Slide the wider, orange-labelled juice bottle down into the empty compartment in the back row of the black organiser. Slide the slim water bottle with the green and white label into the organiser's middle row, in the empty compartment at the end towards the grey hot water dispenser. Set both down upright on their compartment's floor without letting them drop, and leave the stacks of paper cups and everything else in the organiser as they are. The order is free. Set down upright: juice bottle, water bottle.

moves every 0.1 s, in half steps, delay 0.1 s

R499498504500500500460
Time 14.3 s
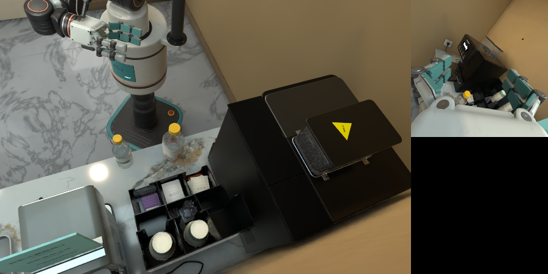C561 R470641392598507480484459410120e445564486

R498502500496500503460
R497508496489498510460
R494518491482496517500
R492528487476494524500
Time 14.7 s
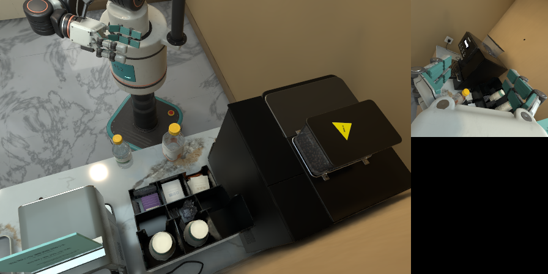C561 R470643391597511480487454412120e445564485

R489534484468492529500
R489536482463492532500
R489540482461492535460
R489540482461492535482
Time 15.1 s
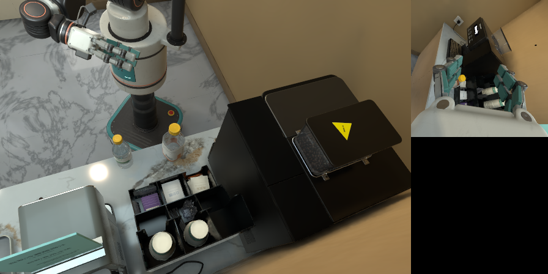C561 R468650387595525481502435424086e444564483

R487540480461492535500
R486540478461492533500
R485540480461490533500
R483538481459490533500
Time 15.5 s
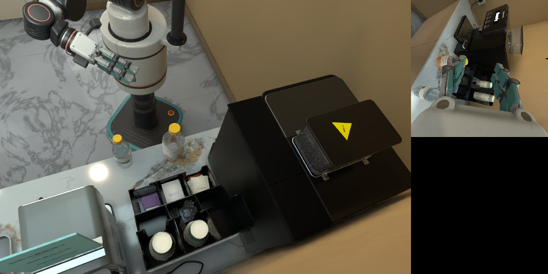C561 R465661381587544477529417452069e444564483

R483538481459490533500
R483538482461490533500
R481538481461490533500
R481536481459488533500
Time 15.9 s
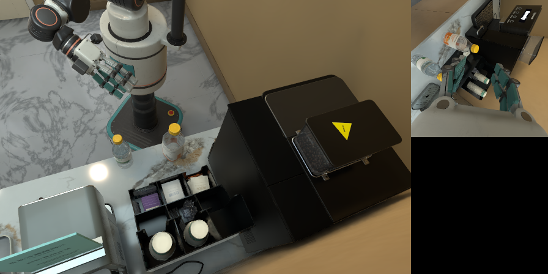C561 R462669377578554469550416478069e444564482

R481536481459488535500
R481534483459488535500
R479532483461488535500
R477532483461488535500
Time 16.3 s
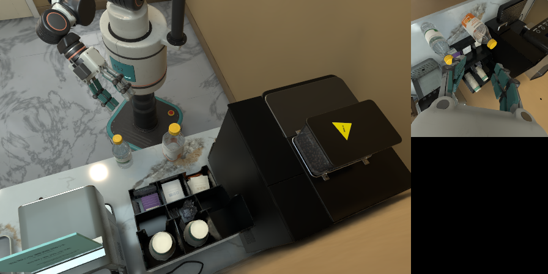C561 R457679371565562456573432512069e444564480

R479530483461486535500
R479526483463486534500
R481522483463488534500
R481522485463488536500
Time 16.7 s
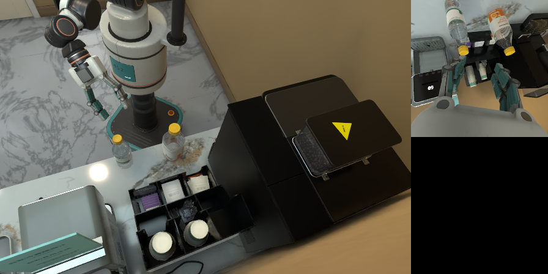C561 R453686367554563444584461537069e443565476

R484518486467488534500
R486514488470490529500
R489510492478492524500
R491504495486494516500
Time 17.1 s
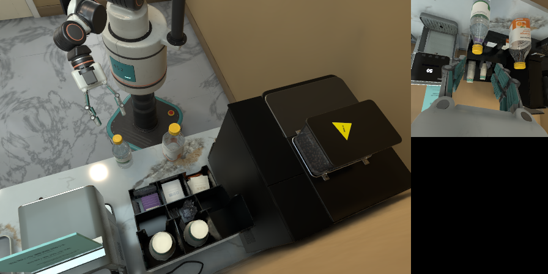C561 R450690364545560434586489549069e441566471

R494500499493498509500
hold
hold
hold
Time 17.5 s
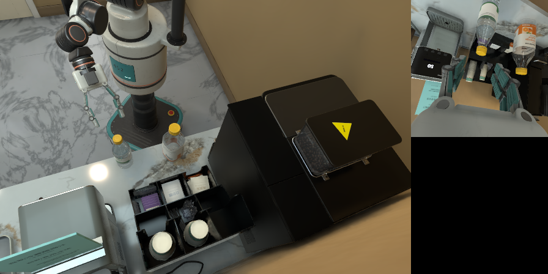C561 R449691362542559431586500552069e441566469

hold
hold
R499496504
R499496506
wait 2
R500500500
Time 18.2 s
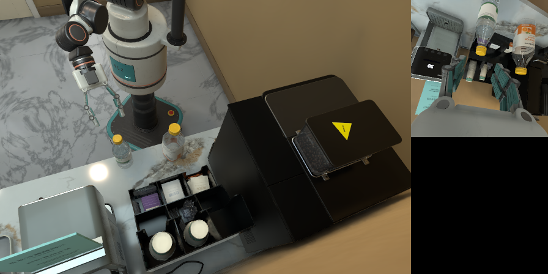C561 R449690363542559431586500552069e441566470

R506512489
R513530478
R519544467
R520550460
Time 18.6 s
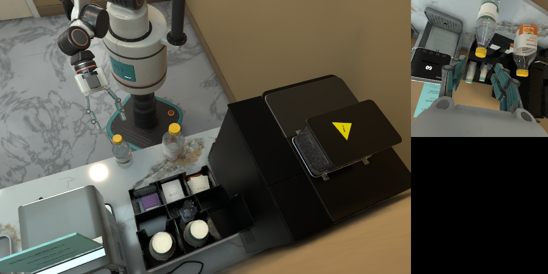C561 R450693361542559431586500552069e440568463

R519538467
R515522477
R509508492
hold
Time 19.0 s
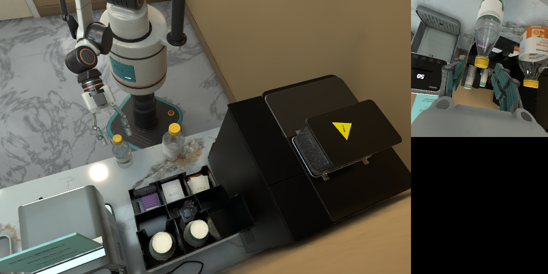C561 R454703352542559431586500551069e438573447

hold
hold
R498496502498500500460
R498496502498500500460
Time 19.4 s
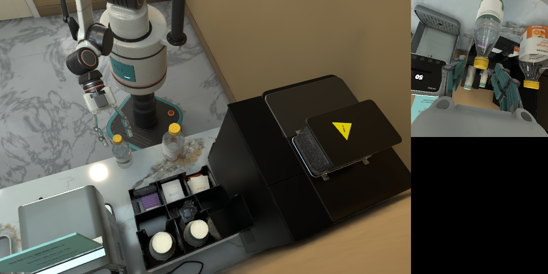C561 R455704352542559431586500552069e438574446

R498498502500500500460
hold
R500496502500500500466
hold
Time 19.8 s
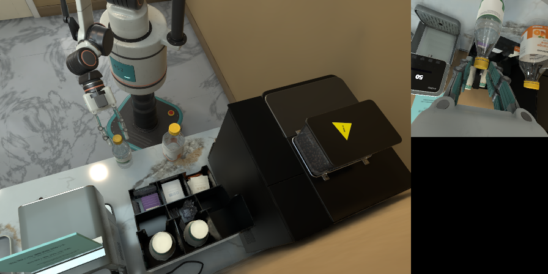C561 R455704352542559431586500552031e438574446

R499496504
hold
hold
hold
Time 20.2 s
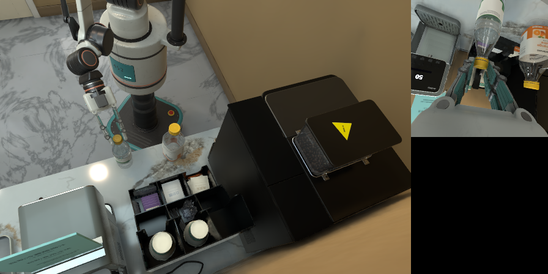C561 R455704352542559430586500552030e438574446

hold
hold
R498494502
hold
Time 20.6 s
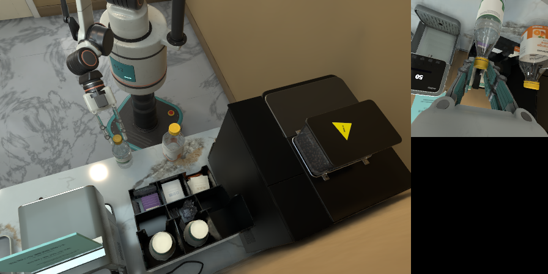C561 R455704352542559431586500552030e438574446

hold
hold
R499474504
R500450502
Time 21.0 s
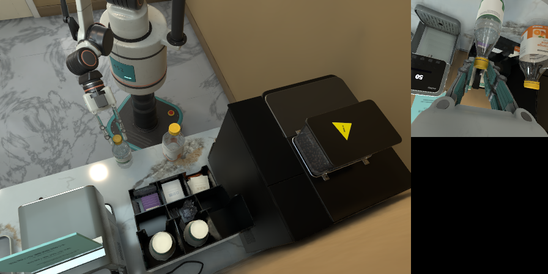C561 R455703352542559431586500552030e439574446

R507428493
R513416480498502498500
R524418460498506498500
R533428442498508498500
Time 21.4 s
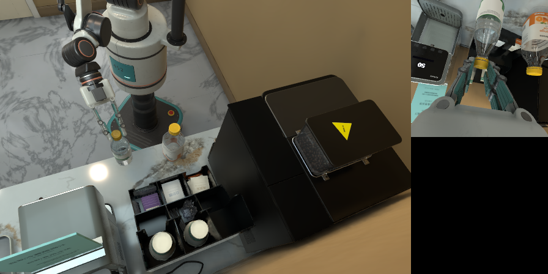C561 R456690349541560431586500551030e442567463

R541438431498508498500
R543444428498508498500
R543446430496508499500
R543444430496508499500
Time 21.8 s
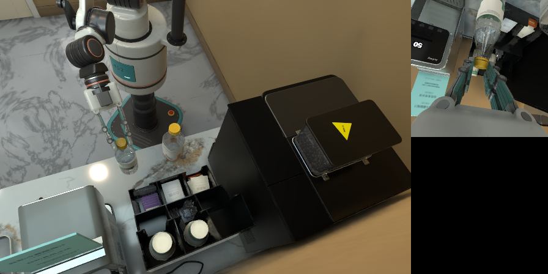C561 R465676334537560429589500546030e446566468

R543444430498508498500
R543444428500508500500
R541446429498508500500
R541448429498508498500
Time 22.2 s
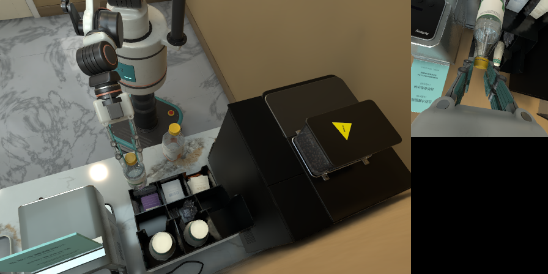C561 R475665318532560426591500540030e449567465

R542456422498508498500
R542468418498508498500
R536484419498506498500
R527496431498504500500
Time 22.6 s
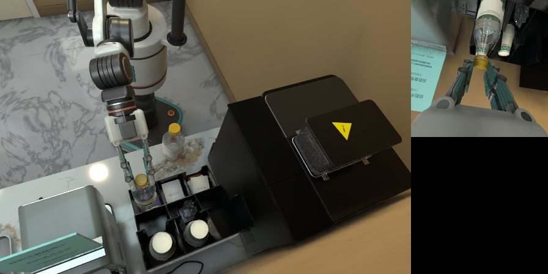C561 R485656300528559424594500535030e452570455

R515508455498504500500
R507516483
R500510498
hold
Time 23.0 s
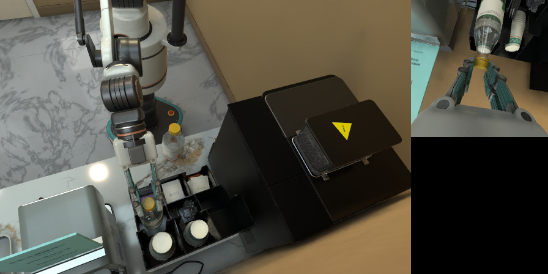C561 R490659288526559423595500532030e455574445

R497496505
R499496504
hold
hold
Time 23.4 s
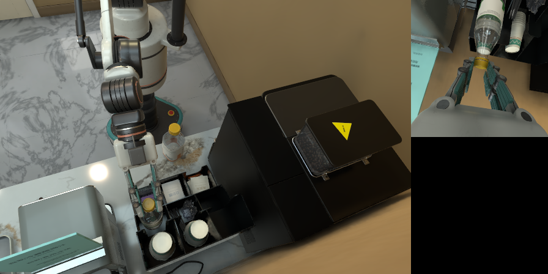C561 R489659288526559423595500532030e455574445

hold
R501516504
R502542502
R502566500
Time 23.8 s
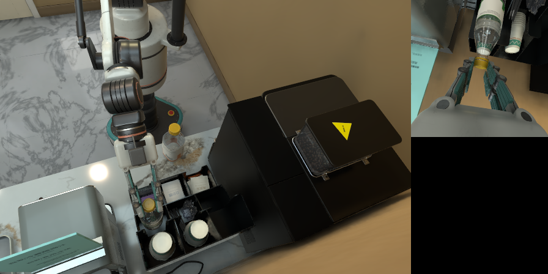C561 R490661288526559423595500532030e455575444

R498582502
R497584505
R497578507
R499558506
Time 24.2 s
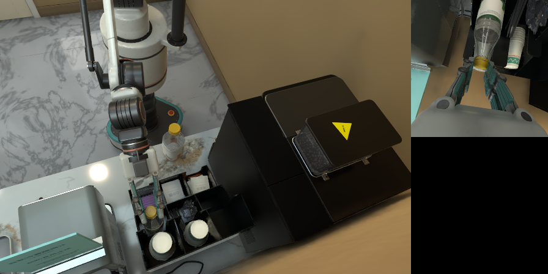C561 R490679288526558423595500532030e457580435

R499538504
R499524504
R499514504
R499504504
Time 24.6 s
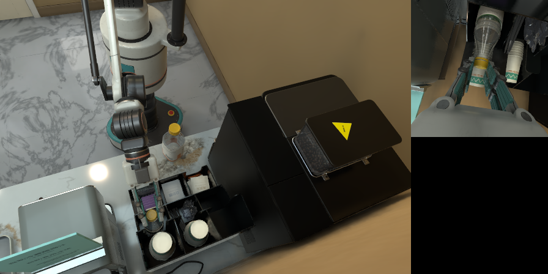C561 R490690288526558423595500532030e458584429

hold
R498498502
hold
R498496502
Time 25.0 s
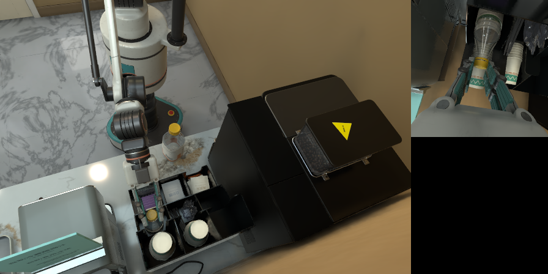C561 R490691288526558423595500532030e458585428

hold
hold
hold
R499494504
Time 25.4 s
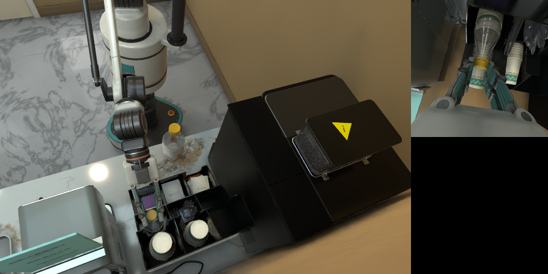C561 R490691288526558423595500532030e458585428

hold
hold
hold
R499494504500500500540
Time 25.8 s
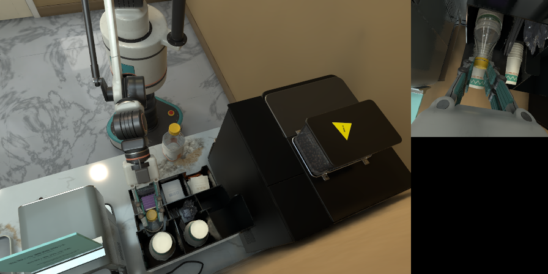C561 R490691288526559423595500532030e458585428

R498496502500500500540
R498496502500500500540
R498496502500500500540
R498496502500500500537
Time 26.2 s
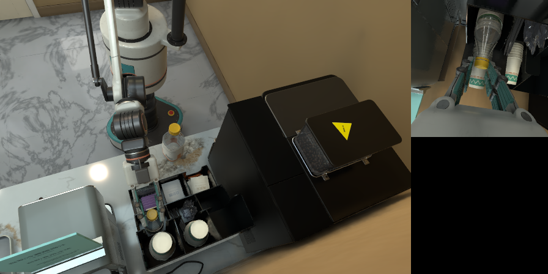C561 R490691288526559423595500532034e458585428

hold
hold
hold
R494492523
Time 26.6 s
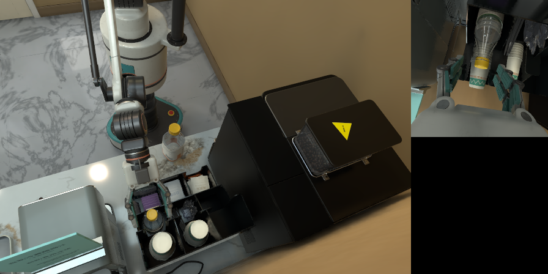C561 R490691288526559423595500532080e458585428

R487486545
R478478566
R477474583500496500500
R485476594500492500500
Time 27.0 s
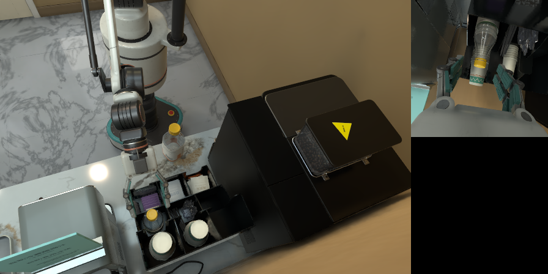C561 R488689294526559423595500532080e456580434

R494482598500490500500
R504490603500486500500
R512496601500482500500
R516498601500482500500
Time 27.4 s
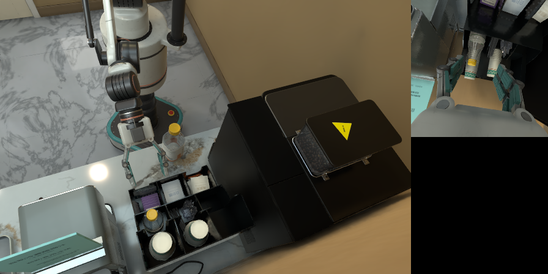C561 R486685317532558425592500539080e453572449

R516498601500480500500
R517498603502480500500
R515498603502480498500
R517498603500480500500
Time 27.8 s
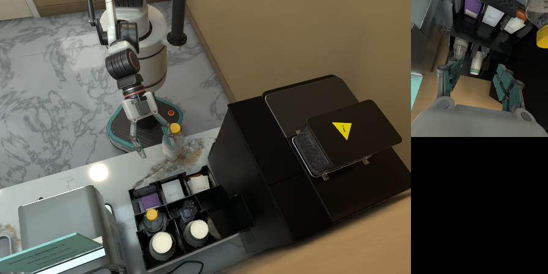C561 R489685339542558430586501552080e451568461

R516498601500480500500
R515498595502480500500
R512498585502484500500
R508498564500488500500
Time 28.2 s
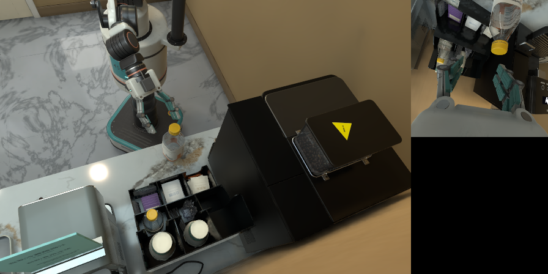C561 R492685359550558436578500562080e450565473

R507498543500490500500
R503498522
hold
hold
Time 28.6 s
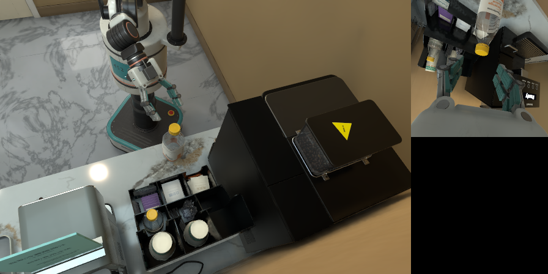C561 R494686371555559441573500569080e449564479

hold
R507514493
R518534483
R528548471
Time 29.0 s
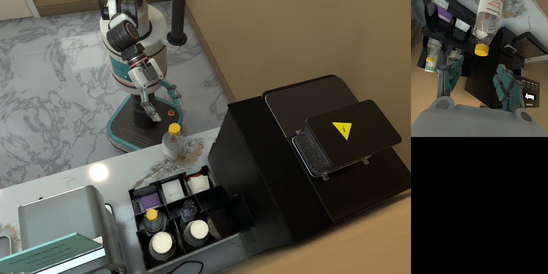C561 R494686371555559441573500569080e449564476

R529550469
R524538474
R518522483
R509508494
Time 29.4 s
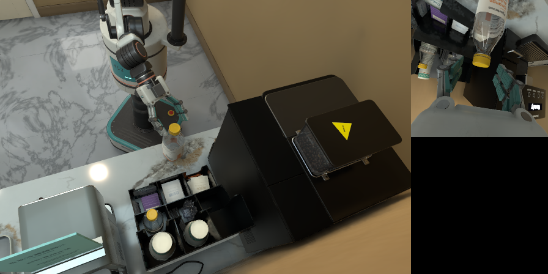C561 R501698363556559441573500569080e454569456

hold
hold
hold
R498498500500500500460
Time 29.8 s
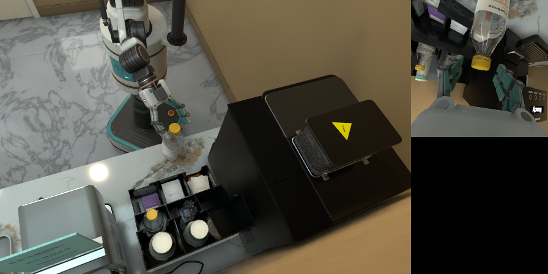C561 R503699362556559441573500569080e455570454

R498498502500500500460
R498496502500500498460
hold
R498498502500500500464
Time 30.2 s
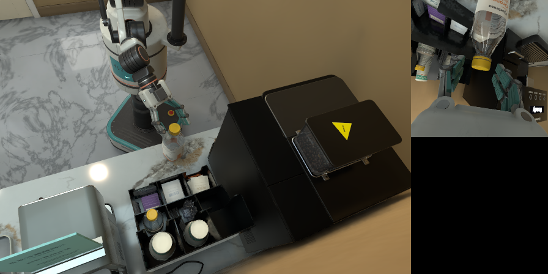C561 R502699362556559441573500569075e455571453

hold
R501498504
hold
hold
R500474500
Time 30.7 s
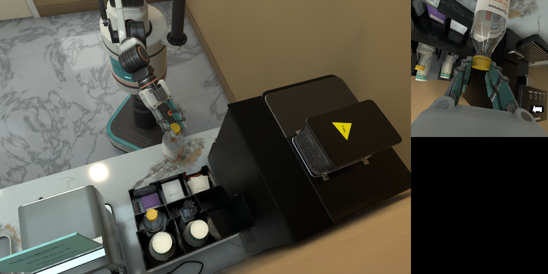C561 R503699362556558441573500569039e455571453

R501450496
R506426485
R514410471
R520406458
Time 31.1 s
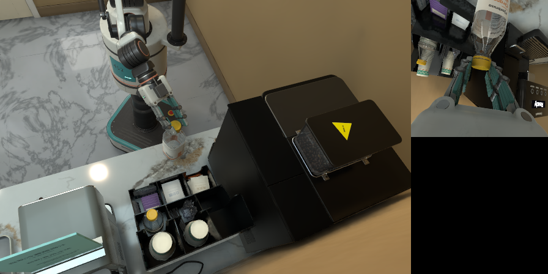C561 R503692361556559442573500569039e453567465

R522408450
R522410446498498498500
R524412446
R524412446
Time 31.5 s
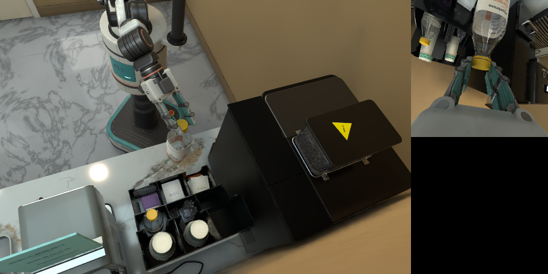C561 R508672351555560442572500569039e450564477

R524412446
R526412445
R525412443
R525414443
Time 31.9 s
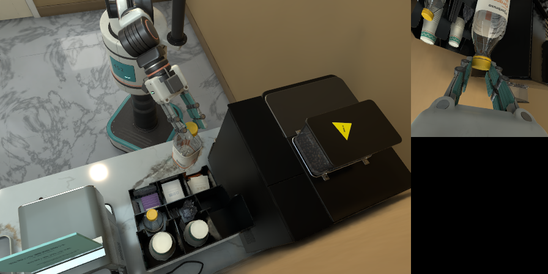C561 R513654338556560442572500570039e451564477

R525414441
R527416441
R529418441
R530422436498498498500
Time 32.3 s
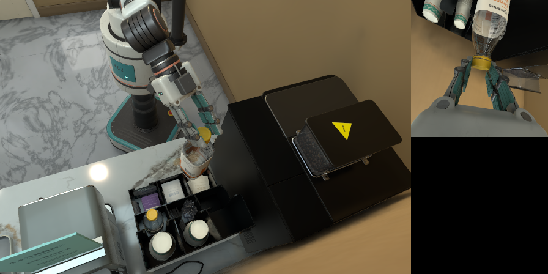C561 R520633322556560442572500570039e453565471

R534428432
R541442427498504498500
R549456425498512498500
R559476426498520498500
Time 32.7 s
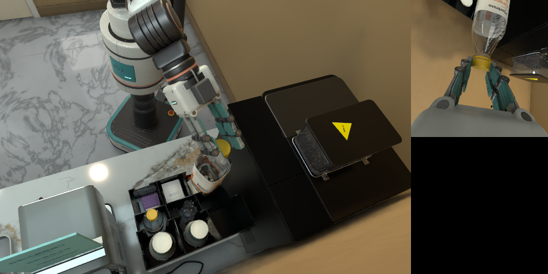C561 R528618306556560442572500569039e457569459

R564492431498526498500
R556504444496530499500
R542510461498530498500
R525508480498524498500
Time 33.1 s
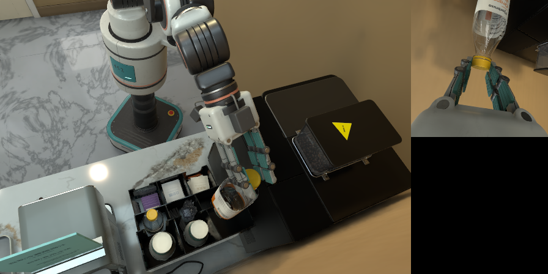C561 R540616291547559434582500558039e466575445

R511506492498518500500
hold
hold
hold
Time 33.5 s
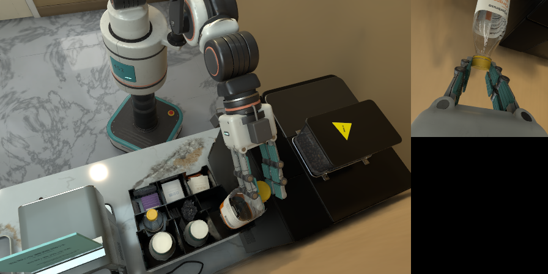C561 R545619286535558427590500544039e470578443

R498496502
R500500502
R501516506
R501538508
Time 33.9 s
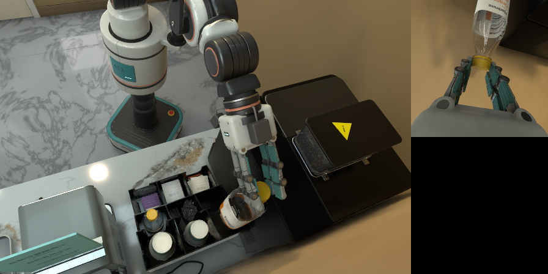C561 R545619286535559427590500544039e470578442

R501564506
R499584504
R498594502
R497594505
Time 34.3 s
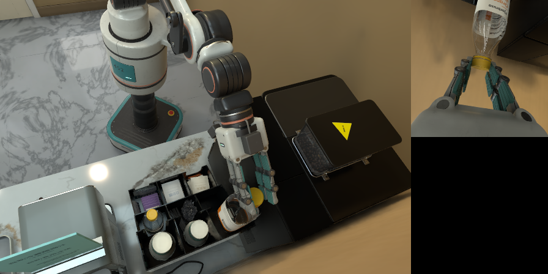C561 R546634287535558427590500544039e471579442

R497588505
R499578504
R499560504
R499540504
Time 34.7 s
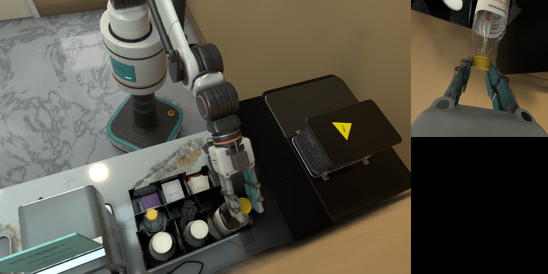C561 R546654286535558427590500544039e473582437

R499524504
R499514504
R499504504
hold
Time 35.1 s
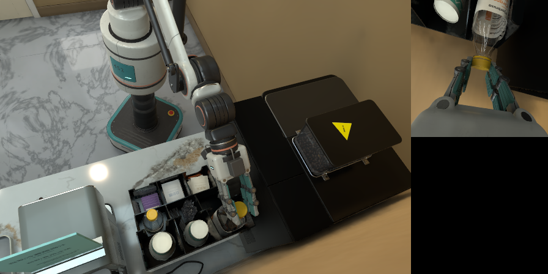C561 R546661286535558427590500544039e474584435

hold
R498496502500500500500
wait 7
R499496504500500500535
hold
